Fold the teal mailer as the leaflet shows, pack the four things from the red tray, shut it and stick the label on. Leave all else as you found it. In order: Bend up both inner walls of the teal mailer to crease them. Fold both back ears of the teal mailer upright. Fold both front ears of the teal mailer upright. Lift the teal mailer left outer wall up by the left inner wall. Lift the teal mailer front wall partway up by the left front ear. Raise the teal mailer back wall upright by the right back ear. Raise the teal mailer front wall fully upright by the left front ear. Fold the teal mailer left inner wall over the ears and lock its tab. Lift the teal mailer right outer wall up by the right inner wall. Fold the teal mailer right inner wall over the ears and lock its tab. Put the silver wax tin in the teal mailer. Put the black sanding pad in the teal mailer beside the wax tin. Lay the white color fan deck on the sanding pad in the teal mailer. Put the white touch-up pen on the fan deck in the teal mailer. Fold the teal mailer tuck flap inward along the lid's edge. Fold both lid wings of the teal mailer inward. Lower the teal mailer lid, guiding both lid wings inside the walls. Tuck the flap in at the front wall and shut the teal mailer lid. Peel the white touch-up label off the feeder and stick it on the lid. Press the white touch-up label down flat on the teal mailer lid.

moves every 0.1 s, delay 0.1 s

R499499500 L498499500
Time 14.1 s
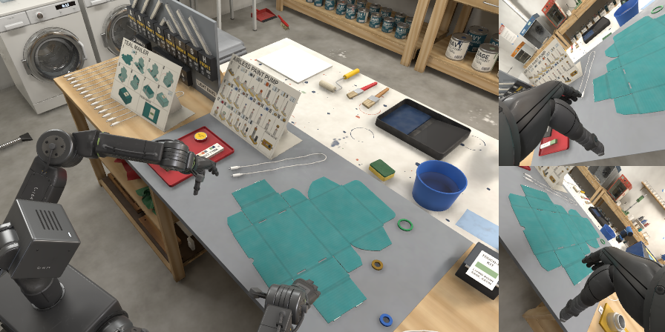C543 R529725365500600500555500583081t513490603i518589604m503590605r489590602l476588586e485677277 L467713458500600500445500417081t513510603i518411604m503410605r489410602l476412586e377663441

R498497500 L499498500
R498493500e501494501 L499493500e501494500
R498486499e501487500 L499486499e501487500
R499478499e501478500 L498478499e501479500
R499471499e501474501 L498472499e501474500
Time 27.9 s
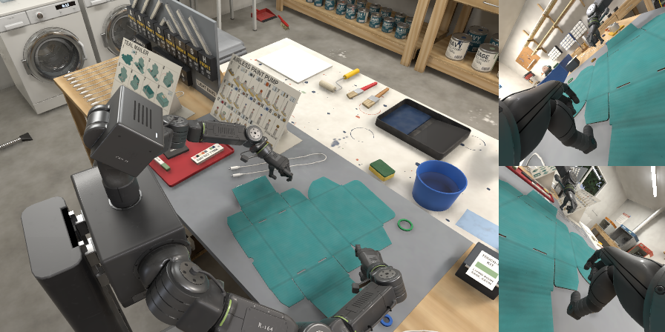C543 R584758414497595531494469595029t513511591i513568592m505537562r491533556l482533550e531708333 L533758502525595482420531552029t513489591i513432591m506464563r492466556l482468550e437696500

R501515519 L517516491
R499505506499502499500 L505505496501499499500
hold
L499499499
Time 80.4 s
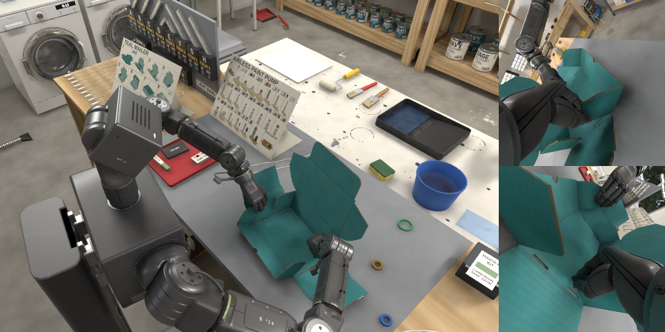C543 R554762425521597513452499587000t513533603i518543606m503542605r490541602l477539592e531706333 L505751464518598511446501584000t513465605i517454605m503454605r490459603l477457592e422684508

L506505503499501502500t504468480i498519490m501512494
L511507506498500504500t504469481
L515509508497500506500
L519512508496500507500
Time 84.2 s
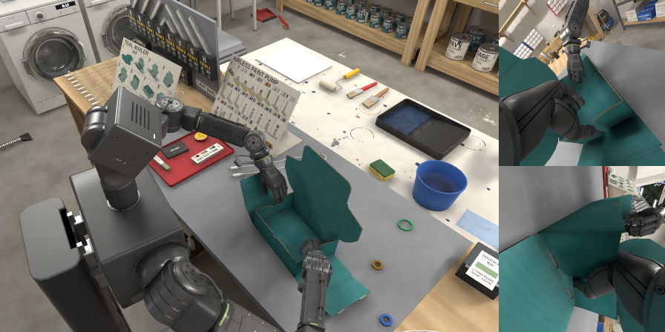C543 R554764425554578532449500586000t513533603i517543606m503542604r490540602l477539592e525712323 L519739469505600495439507579046t512489604i517430605m503432605r490434603l477431593e433682506

L475462531489486485500l500496498
L465478538489487483500e433499506
L460488542489488482500r500499500e430501501
L461499542489488482500e435504496
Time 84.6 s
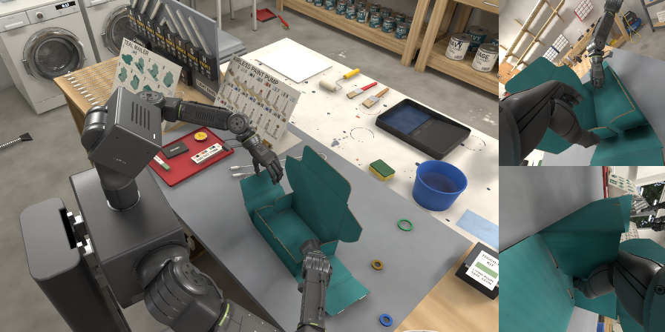C543 R554764425554578532449500586000t513533603i517543606m503542604r490540602l477539592e525712323 L511724479524596484429528565065t512499604i517422605m503422605r490421602l478424591e411679509

L465510540489488481500e445507493
L470520538489489481500e456512491
L474528536489489481500e465520489
L478533533490490482500e473532486
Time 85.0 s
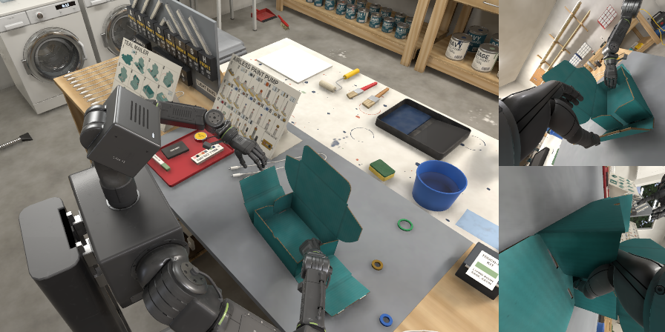C543 R554764426554578532449500586000t513533603i517543606m503542604r490540602l477539592e525712323 L502725489543588478430548553065t512499604i517422605m503422605r490422602l478424591e397680508

L480535531492491484500e478545481
L482541527493492485500e485556476
L486552521494494487500e494566470
L490555513494495490500e502564468
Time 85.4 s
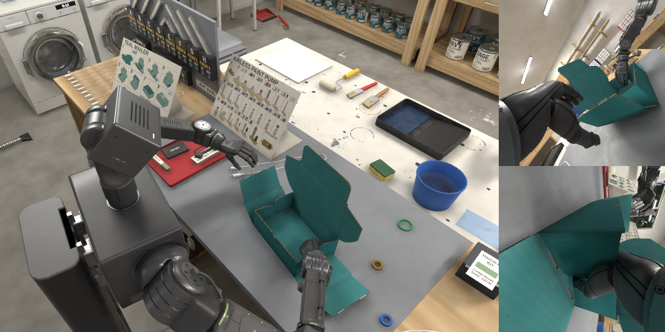C543 R554764426554578532449500586000t513533603i517543606m503542604r490540602l477539592e525712323 L496735499561575474437565541065t512499604i517422605m503422605r490422602l477424591e390693502

L494542506496497494500
hold
hold
hold
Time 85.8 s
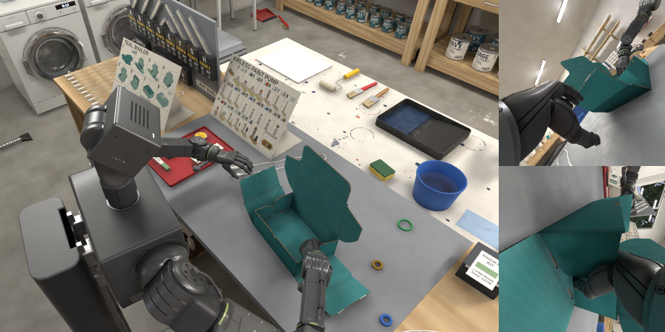C543 R554764426554578532449500586000t513533603i517543606m503542604r490540602l477539592e525712323 L494748503569568473441573535065t512499604i517422605m503422605r490422602l477424591e390709494

hold
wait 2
L501500499
hold
L502500499
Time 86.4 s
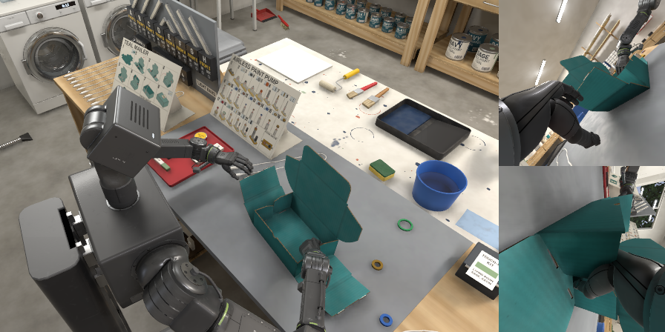C543 R554764426554578532449500586000t513533603i517543606m503542604r490540602l477539592e525712323 L494749503568568473441573535065t512499604i517422605m503422605r490422602l477424591e390709494

L501500500
hold
hold
L509500487499503497500e507513493
L518499474497506494500e515525486
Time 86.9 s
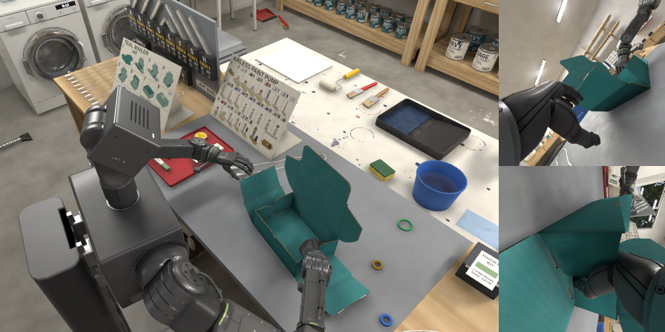C543 R554764426554578532449500586000t513533603i517543606m503542604r490540602l477539592e525712323 L494749503568568473441573535065t512499604i517422605m503422605r490422602l477424591e391710494

L525493464494510492500e522532482
L527486463492512492500e527531482
L528482463492515493500e533528483
L528483462492516494500e537522486
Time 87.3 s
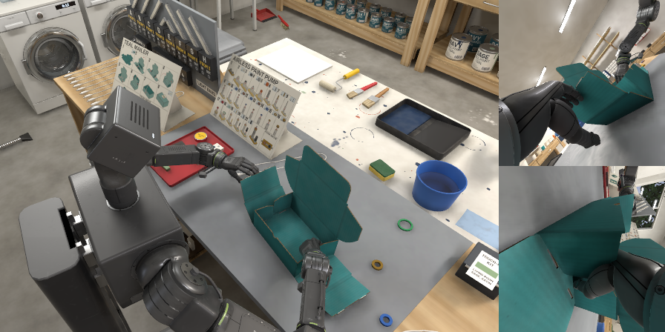C543 R554764426554578532449500586000t513533603i517543606m503542604r490540602l477539592e525712323 L501747493570561464450579536065t512499604i517422605m503422605r490422602l477424591e396718490

L529487461494517497500
L529492460496517500500
L527497463501515504500
L524500467505513507500
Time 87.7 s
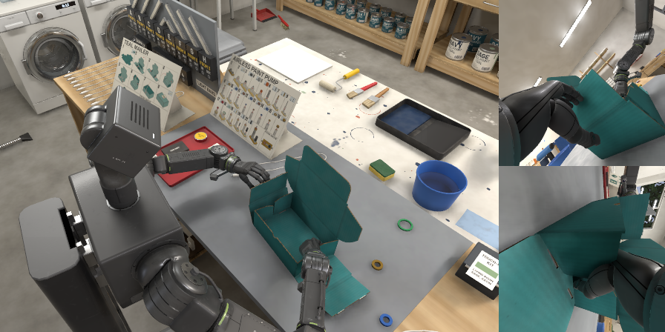C543 R554764426554578532449500586000t513533603i517543606m503542604r490540602l477539592e525712323 L510742480565555447460584538065t512499604i517422605m503422605r490422602l477424591e408723486

L518501474511510511500i501500500
L513501481515508514500
L509501486518506516500i501501501
L508501488519505516500
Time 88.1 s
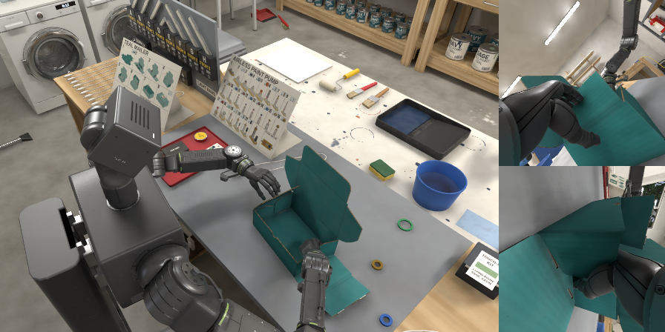C543 R554764426554578532449500586000t513533603i517543606m503542604r490540602l477539592e525712323 L516743471551566445458575550065t512499604i518422605m503422605r490422602l477424591e417721488

L508502489520504516500e515475519
L508504489520504516500
L508506489520504516500
L508509489520504516500
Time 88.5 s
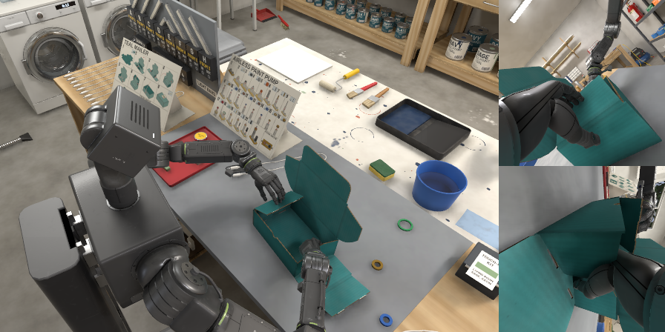C543 R554764426554578532449500586000t513533603i517543606m503542604r490540602l477539592e525712323 L519744467535584458449554567064t512499604i518423606m503422605r490422602l477424591e421714494

L508518490517505513500i500499499
L508525491513506510500
L506522494
hold
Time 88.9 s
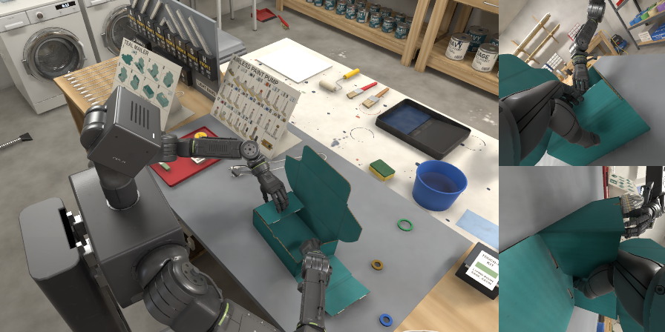C543 R554764426554578532449500586000t513533603i517543606m503542604r490540602l477539592e525712323 L521749465519595474446532578065t512499604i518422605m503422605r490422602l477423591e429710496

L501506499501501502500i499499500
hold
hold
Li500501500m500502501
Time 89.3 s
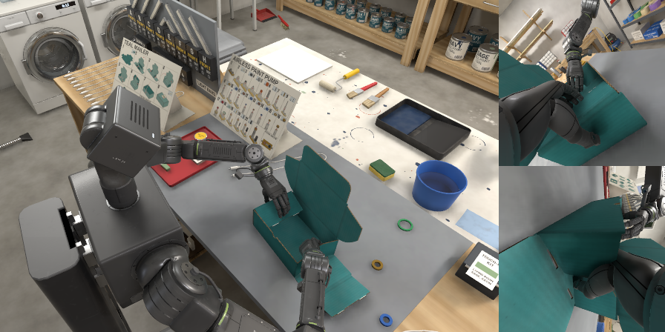C543 R554764426554578532449500586000t513533603i517543606m503542604r490540602l477539592e525712323 L521752464516596476447528580066t512499604i517421605m503421605r490422602l477423591e431710494

L500502500502500501500t500494500m500501500r500505500l499505501
L501504500506500504500l499505501
L501505500509500506500t500494500r500505500l500504500
L502506500511500507500t500494501i500506501m500503501r500501500l500497499
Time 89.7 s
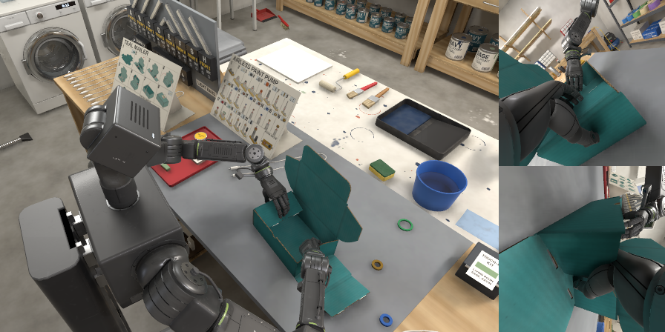C543 R554764426554578532449500586000t513533603i517543606m503542604r490540602l477539592e525713323 L521753464514597478447526581063t512496604i517421605m503421605r490425602l477429593e432710495

L501507501512500508500t500493501r500501500
L501510501512500508500t500493500i500507500m500504500r500502500l499496499
L500512502511500507500i500505500
L499512502510500506500m500503500l499499499
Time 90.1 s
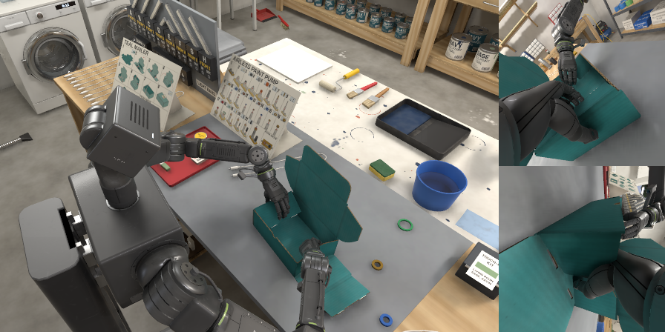C543 R554764426554578532449500586000t513533603i517543606m503542604r490540602l477539592e525713323 L521755465506599490445511583055t513492605i518425605m503424605r490426602l478429593e435707495

L499511503508500505500t500494499i500505500m500504500r500501500l499501499
L498509502t500494499i500506500r500501500l499502499
L498508502504500503500t500494500i500506500m500503500l499501499
L498507503503500502500t500494500i500505500m500503500r500501500l500502498
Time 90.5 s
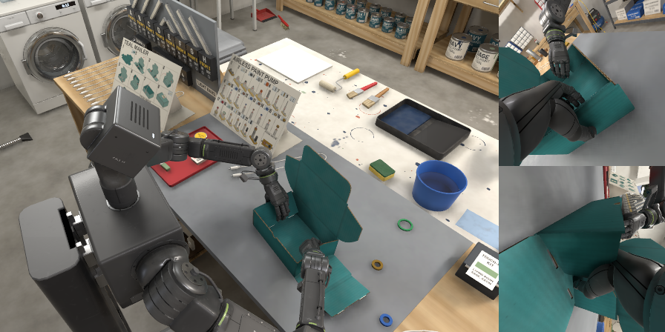C543 R554764426554578532449500586000t513533603i517543606m503542604r490540602l477539592e525713323 L521758466500600500445500584046t513487604i518430605m503428605r490428602l477431593e438706495

L498506503503500502500i500505500m500503500l500502499
L498506503t500495500i500505500m500503500r500501500l500503500
L498505503503500501500t500495499i500505500m500503500
L498505503503500502500i500505500m500503500r500501500l500503500
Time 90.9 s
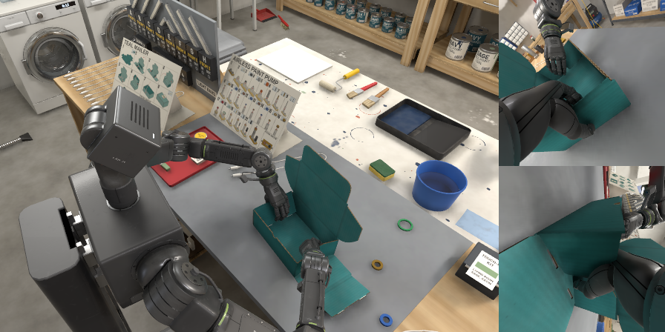C543 R554764426554578532449500586000t513533603i517543606m503542604r490540602l477539592e525713323 L520760467498600503445496584037t513482604i518434605m504432605r490429602l477435592e438706494

L498504504t500496500i500505500m500503500l500503500
L498504504t500496500i500505500m500503500r500501500
L498503504t501495500m500503500r500501500l500502500
L497503504t501495499i500505499m500503500l500503500
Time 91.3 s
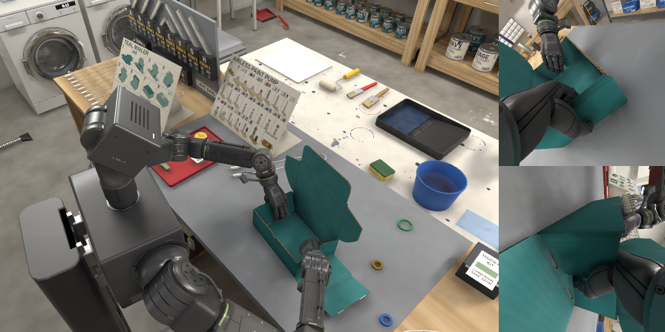C543 R554764426554578532449500586000t513533603i517543606m503542604r490540602l477539592e525713323 L520761468496600505445493583031t513478604i518436605m504434605r490430602l477437592e438706494

L497503504i500506499r500501500
L497503505499500499500t500497499i500507499m500504499
L497503505498500499500t500497499r500501500
L497503506498500498500t500496499i500508499m500505499r500501500
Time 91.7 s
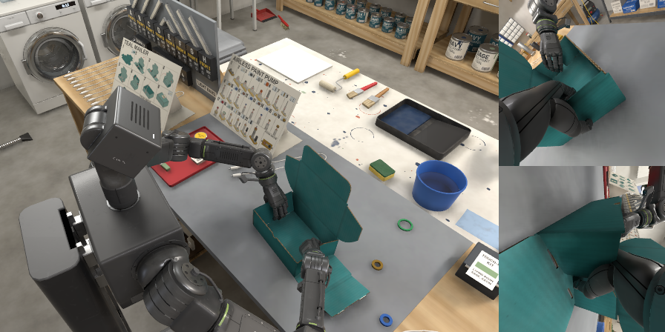C543 R554764425554578532449500586000t513533603i517543606m503542604r490540602l477539592e525713323 L519762468496600505445494583026t513475603i518437605m504435605r490431602l477440592e438706495

L497503506498500498500t500496499i499509499r500502500
L497503506498500498500t500495499i499510498m500505499
L497502505497499499500i499511498m500506499r500502500e496499503
L497502505497499499500t500495499i500512498r500502500
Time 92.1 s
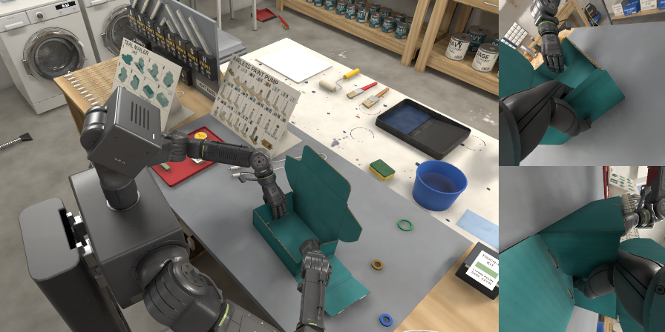C543 R554764425554578532449500586000t513533603i517543606m503542604r490540602l477539592e525713323 L519762469499600503446497584023t513472603i518437605m504436605r490432602l477439592e436707495

Lm500507499r500502500l500502500
L498501504499500499500t500494498i500512497m500507498r500502500
Li499513497r500502500
L499501503t500493498i499514497m500507498r500502500
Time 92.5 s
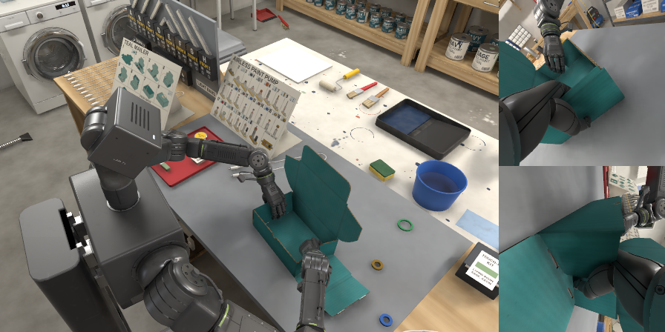C543 R554764425554578532449500586000t513533603i517543606m503542604r490540602l477539592e525713323 L519762469500600500445500584020t513470602i518438605m504437605r490435602l477440592e436707495

Lt500493497m500507498r500503500l500503499
Lt501490496i500517496m500510497
L499501503t501488496r500503500
L498503501500499500500t501487495i499517495m500510497r500503500l500503500
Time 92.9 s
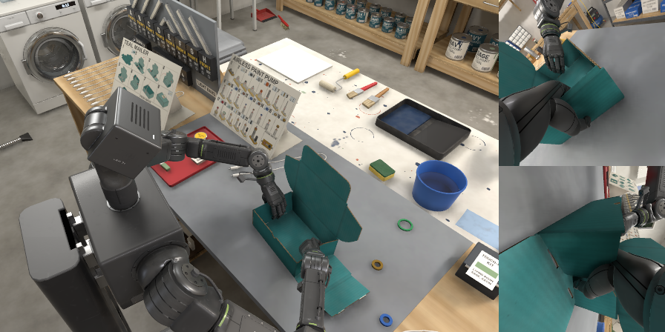C543 R554764426554578532449500586000t513533603i517543606m503542604r490540602l477539592e525713323 L519762469500600500445500584019t513470602i518439605m503438605r490437602l477440591e436707495

L498506498t501486495i499517495r500503499
L497508498t501485494i499518495m500510497r500503499l500503500
L498510498t502483493r500503500l500503500
L498511499t503482492i499517495r500502500l500503500
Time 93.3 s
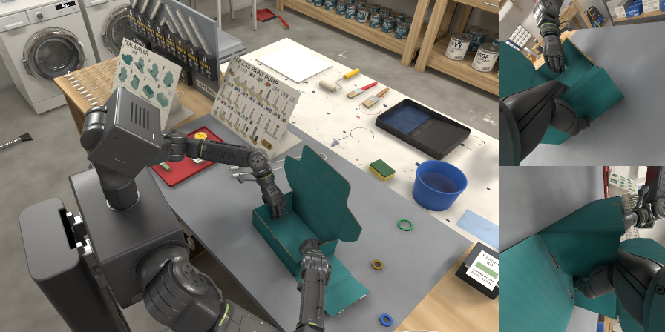C543 R553764426554578532449501586000t513533603i517543606m503542604r490540602l477539592e525713323 L518763469500600500445500583015t512469602i517442604m503441604r490440601l477442591e435707495

L498511499t503480492m501508498r500503500
L498512499t503479491r500503500l500503500
L499513499
L499514499t505475488i500515496m500506499r500503500
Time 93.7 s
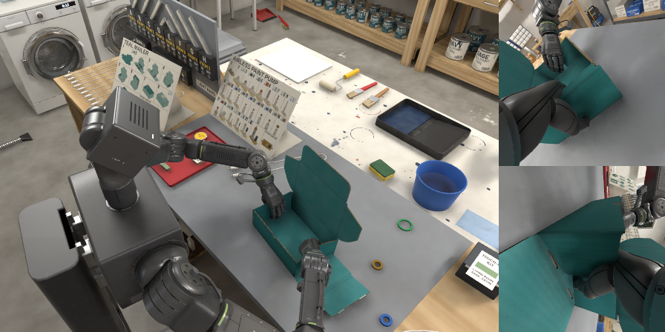C543 R553764426554578532449501586000t513533603i517543606m503542604r490540602l477539592e525713323 L518764469501600500445500583011t512469602i516446604m504445603r490443601l477445592e435708495

L499515499t505474487i500514496r500503499
hold
Lr500503500
hold
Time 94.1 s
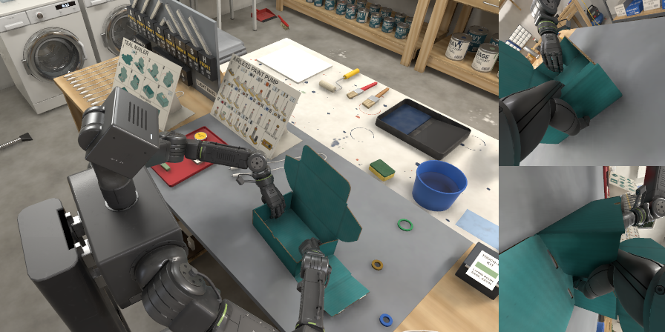C543 R553764426554578532449501586000t513533603i517543606m503542604r490540602l477539592e525713324 L518764469501600501445500583007t512468602i516449603m503448603r490446601l476447592e435708495

hold
L499515499r500503499
L499517499
hold
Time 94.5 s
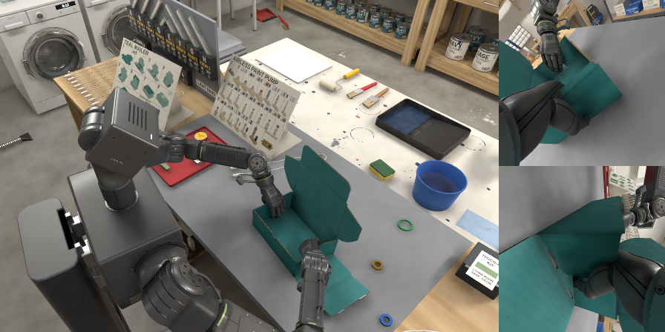C543 R553764426554578532449501586000t513533603i517543606m503542604r490540602l477539592e525713324 L518765469501600501445499583007t512468602i516450603m503448603r490448601l476447592e436708495

Lt505474486
hold
hold
hold
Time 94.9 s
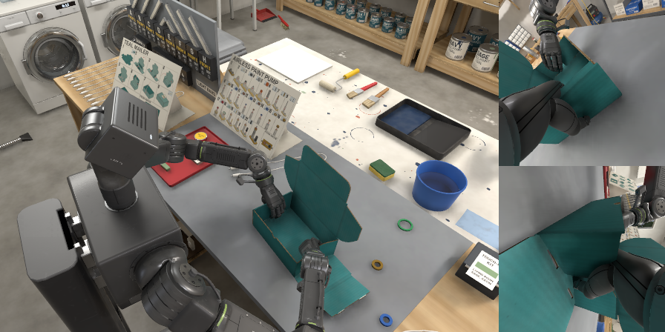C543 R553764426554578532449501586000t513533603i517543606m503542604r490540602l477539592e525713324 L518765469501600502445499584006t512468602i516451603m503449603r490449601l476447592e436708495

L499517499
hold
hold
hold
Lt504477489i501508497m500501500r500501500
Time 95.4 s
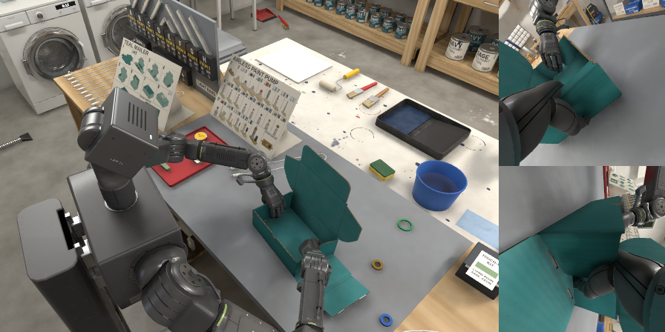C543 R553764426554578531449501586000t513533603i517543606m503542604r490540602l477539592e525713324 L518765469501600502445499584005t512468602i516451603m503449603r490449601l476447592e436708495

L498518499t503479491i501507498m500499500
Lt503481492i500506498
Lt503482492i500505498
L498518499t503482492
Lt503483493
Lm500499500
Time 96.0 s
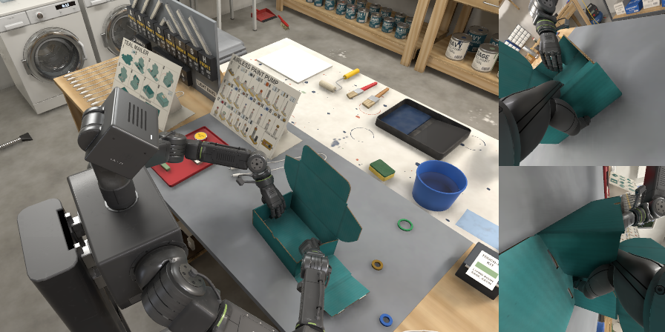C543 R553764425554578531449501586000t513533603i517543606m503542604r490540602l477539592e525713324 L518765469502600502445499583006t512469602i517451603m503448603r490449601l476447592e436708495

Lt503484493i500504499
hold
hold
L498518499t502486495i500502500m500499501
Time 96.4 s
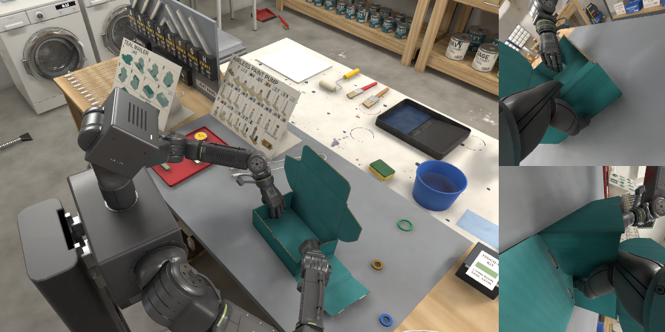C543 R553764426554578532449501586000t513533603i517543606m503542604r490540602l477539592e525713324 L518765469502600502445499583007t513469602i518451603m503448603r490449601l476447592e435708495

Lt502487496
Lt502488496i500501500
L498518499t502489496m500499500r500500501
hold
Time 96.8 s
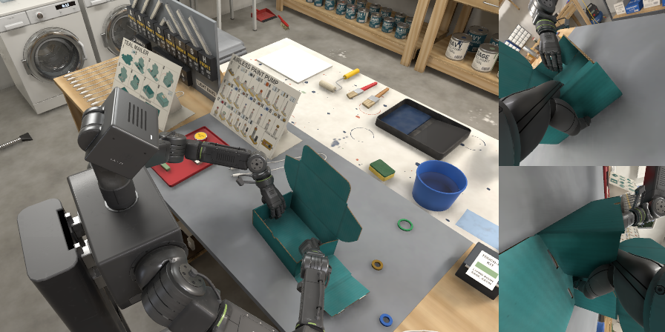C543 R553764426554578532449501586000t513533603i517543606m503542604r490540602l477539592e525713324 L519765469502600502445499583008t513470603i518452603m503447604r490450601l476447592e435708495

R499511500 Lt502489496
Li499500500r500499500
Lt501489497r500498500
hold
